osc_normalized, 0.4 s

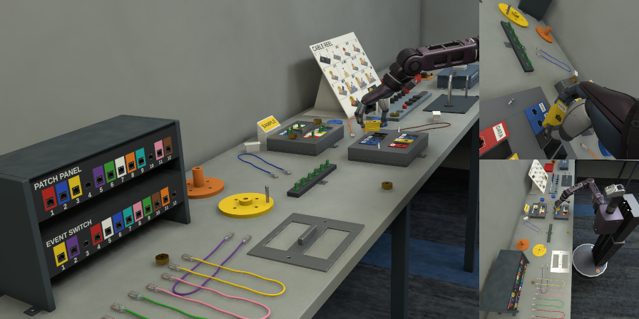R 429 -348 93, 5 -4 -100, 96 28 4, 39, tips 13 15 104, 20 66 105, 5 65 105, -9 36 47, -18 35 42. Base. Camera 132 1207 529, 40 -86 -32, -91 -40 -8

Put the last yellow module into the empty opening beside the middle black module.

[-0.041, -0.245, -0.098, -0.021, -0.018, -0.549, 0.43, 0.000, 0.019, -0.007, 0.003, -0.010, -0.001, 0.000, 0.000, 0.000, 0.000, 0.000, 0.000, 0.000, 0.000, 0.000, 0.000, 0.000, 0.000]
